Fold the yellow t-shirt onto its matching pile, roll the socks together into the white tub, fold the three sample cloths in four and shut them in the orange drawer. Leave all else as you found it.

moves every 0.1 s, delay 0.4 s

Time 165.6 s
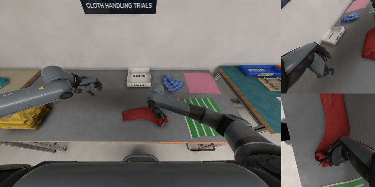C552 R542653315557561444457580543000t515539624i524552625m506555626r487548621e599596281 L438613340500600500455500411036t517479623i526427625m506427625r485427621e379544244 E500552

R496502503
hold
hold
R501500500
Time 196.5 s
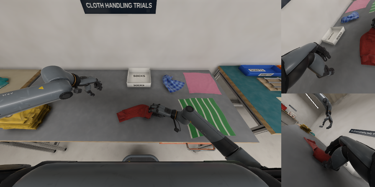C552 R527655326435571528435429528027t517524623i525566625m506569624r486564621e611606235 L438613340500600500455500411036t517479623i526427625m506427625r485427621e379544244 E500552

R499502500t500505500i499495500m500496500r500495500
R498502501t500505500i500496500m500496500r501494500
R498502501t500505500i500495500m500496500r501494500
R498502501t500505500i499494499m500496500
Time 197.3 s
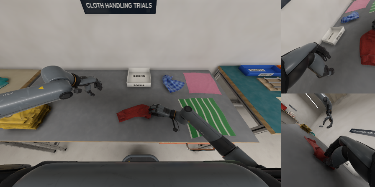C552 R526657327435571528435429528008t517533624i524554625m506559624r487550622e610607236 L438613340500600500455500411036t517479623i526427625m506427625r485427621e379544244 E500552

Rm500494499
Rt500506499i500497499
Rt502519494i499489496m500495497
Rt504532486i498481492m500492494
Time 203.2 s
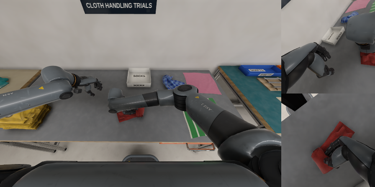C552 R497653330579556524446583484021t517529623i525566625m506566624r485569622e553579305 L438613340500600500455500411036t517479623i526427625m506427625r485427621e379544244 E500552

R495495498500500502500
R492495497499500504500
R490495497498501505500e500496502
R491495497498501506500
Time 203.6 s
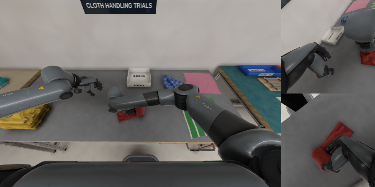C552 R497651330579556524446583484047t517515624i526578625m506578625r485578621e553578305 L438613340501600500455500411036t517479623i526427625m506427625r485427621e379544244 E500552

R495494499498500507500
R499492500497500509500
R502491500497500511500
R503490501496500513500
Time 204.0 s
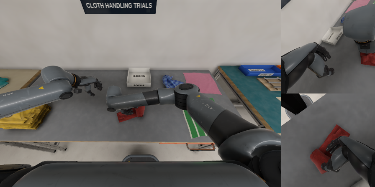C552 R493649329576560523442580483047t517515624i526578625m506578624r485578621e553577306 L438613340500600500455500410036t517479623i526427625m506427625r485427621e379544244 E500552

R504489501496500514500
R504489501495500515500
R505491501495500516500
R506493502495500516500
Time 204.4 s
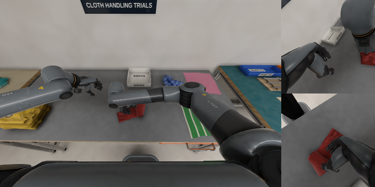C552 R492646328568571520432571480047t517515624i526578625m506578624r485578621e560577306 L438613340501600500455500411036t517479623i526427625m506427625r485427621e380544244 E500552

R506495502495500516500
R508498502495501516500
R510500503495501516500
R512500504495500516500
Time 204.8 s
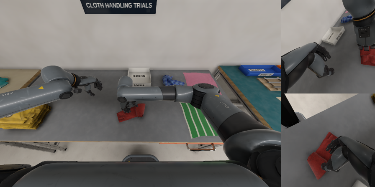C552 R493642329550585515418552475047t517515624i526578625m506578624r485578621e573578305 L438613340501600500455500411036t517479623i526427625m506427625r485427621e379544244 E500552

R514500504495500516500
R516500504494500517500
R518500505494500517500
R519500506495500517500
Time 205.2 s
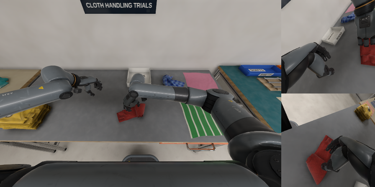C552 R495641329528596508408529473047t517515624i526578625m506578624r485578621e585581300 L438613340501600500455500411036t517479623i526427625m506427625r485427621e379544244 E500552

R519500505495500517500
R512500503497500511500
hold
hold
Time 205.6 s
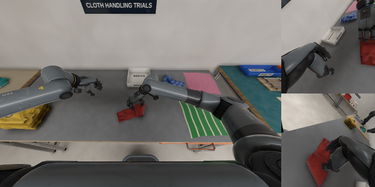C552 R501641331503600500404503471047t517515624i526578625m506578624r485578621e596584293 L438613340501600500455500411036t517479623i526427625m506427625r485427621e379544244 E500552

hold
R499500500
R501500500499501500500
R506501500499504502500
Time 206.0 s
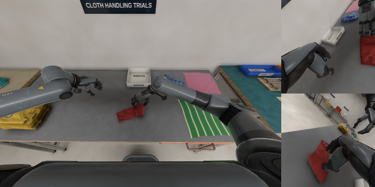C552 R506641332486599496405486471047t517515624i526578625m506578624r485578621e601587287 L438613340500600500455500410036t517479623i526427625m506427625r485427621e379544244 E500552

R510501499499508504500
R513501499499510507500
R514502499499511508500
R514503499499512509500
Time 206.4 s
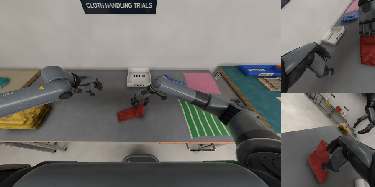C552 R506641332487599496405486472047t517515624i526578625m506578624r485578621e601587287 L438613340501600500455500411036t517479623i526427625m506427625r485427621e379544244 E500552

R513503499499512511500e516504476
R511505499499511512500
R509506499499510513500
R507508498500509513500
